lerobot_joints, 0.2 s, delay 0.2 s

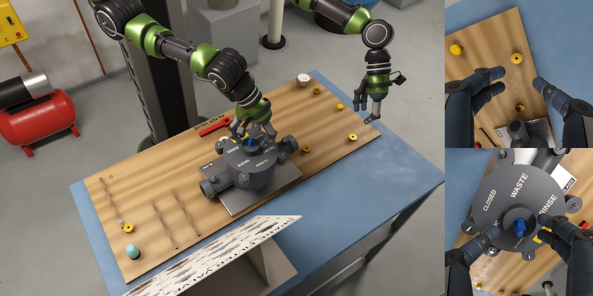R joints -22 16 76 11 -55 161, 587 2 182, -1 -2 -100, -79 -61 2, 49, tips 0 -34 145, 12 32 147, -12 32 147. L joints 18 28 51 33 -52 124, 664 360 146, 0 0 -100, 91 -41 0, 36, tips 0 27 146, 12 -26 146, -12 -25 146. Torso joints 839. Base. Camera 1060 -338 903, -54 28 -79, 52 86 -5
{"right_j1.pos": -22.1, "right_j2.pos": 16.5, "right_j3.pos": 75.9, "right_j4.pos": 11.4, "right_j5.pos": -54.9, "right_j6.pos": 161.2, "right_grip.pos": 39, "right_thumb_x.pos": 0.0, "right_thumb_y.pos": -33.7, "right_thumb_z.pos": 145.0, "right_index_x.pos": 11.5, "right_index_y.pos": 32.0, "right_index_z.pos": 146.8, "right_middle_x.pos": -11.5, "right_middle_y.pos": 31.9, "right_middle_z.pos": 146.6, "left_j1.pos": 17.9, "left_j2.pos": 28.3, "left_j3.pos": 51.5, "left_j4.pos": 32.9, "left_j5.pos": -52.4, "left_j6.pos": 123.8, "left_grip.pos": 28, "left_thumb_x.pos": 0.0, "left_thumb_y.pos": 27.1, "left_thumb_z.pos": 145.7, "left_index_x.pos": 11.5, "left_index_y.pos": -25.8, "left_index_z.pos": 146.5, "left_middle_x.pos": -11.5, "left_middle_y.pos": -25.5, "left_middle_z.pos": 146.4, "t1.pos": 838.9, "forward.pos": 0.0, "left.pos": 0.0, "turn_left.pos": 0.0}

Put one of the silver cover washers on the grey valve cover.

{"right_j1.pos": -22.2, "right_j2.pos": 16.3, "right_j3.pos": 80.7, "right_j4.pos": 10.7, "right_j5.pos": -59.8, "right_j6.pos": 162.4, "right_grip.pos": 46, "right_thumb_x.pos": 0.0, "right_thumb_y.pos": -38.3, "right_thumb_z.pos": 145.0, "right_index_x.pos": 11.5, "right_index_y.pos": 37.2, "right_index_z.pos": 146.8, "right_middle_x.pos": -11.5, "right_middle_y.pos": 37.2, "right_middle_z.pos": 146.6, "left_j1.pos": 17.9, "left_j2.pos": 28.4, "left_j3.pos": 51.4, "left_j4.pos": 32.9, "left_j5.pos": -52.4, "left_j6.pos": 123.8, "left_grip.pos": 29, "left_thumb_x.pos": 0.0, "left_thumb_y.pos": 27.0, "left_thumb_z.pos": 145.3, "left_index_x.pos": 11.5, "left_index_y.pos": -25.5, "left_index_z.pos": 146.2, "left_middle_x.pos": -11.5, "left_middle_y.pos": -25.8, "left_middle_z.pos": 146.5, "t1.pos": 838.8, "forward.pos": 0.1, "left.pos": 0.1, "turn_left.pos": 0.0}
